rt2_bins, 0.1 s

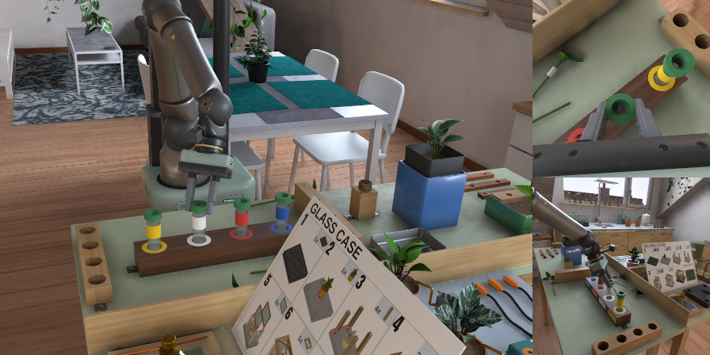R 548 -84 131, 41 -28 -86, -56 -83 0, 35. Camera 1649 -369 711, -85 34 -41, 35 93 4

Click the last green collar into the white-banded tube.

0 128 128 126 128 128 127 194
